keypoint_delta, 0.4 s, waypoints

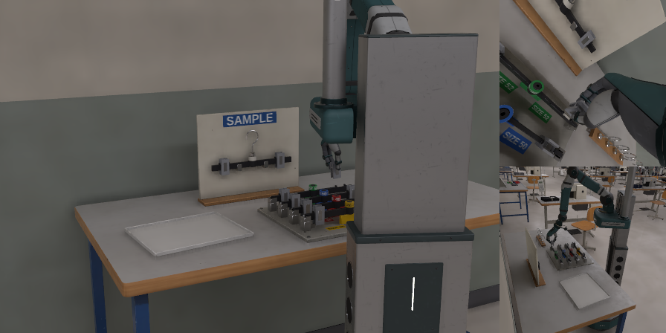R 274 463 1948, 20 98 -6, -42 14 90, 15, tips 15 32 124, 21 64 125, 4 62 125. Base. Camera 593, 0 23 97, 100 1 0

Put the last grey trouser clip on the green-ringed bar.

R499500500494502514506498487t501516495i499490496m500492496 B498500475
